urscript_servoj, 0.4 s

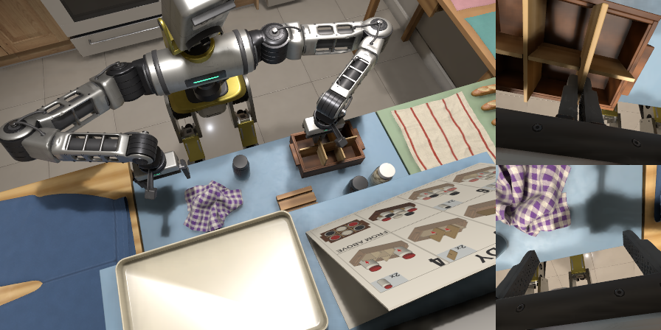R joints 118 55 -102 128 -71 89 -109, 327 -188 982, 0 0 -100, 0 -100 0, 110. L joints 86 81 -83 134 93 -94 50, 298 297 907, -4 0 -100, -5 -100 0, 5. Torso joints 350. Base. Camera 713 -22 1849, -38 7 -92, 28 96 -4
servoj([2.0664, 0.9587, -1.7876, 2.2380, -1.2315, 1.5508, -1.8959]) # right
rq_move(0) # right
servoj([1.4993, 1.4183, -1.4477, 2.3368, 1.6263, -1.6396, 0.8704]) # left
rq_move(244) # left
set_torso([0.350])
set_base([0.000, 0.000, 0.0000])

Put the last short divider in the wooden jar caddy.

servoj([1.4805, 1.4189, -1.4599, 2.3378, 1.6021, -1.6191, 0.8694]) # left
rq_move(255) # left
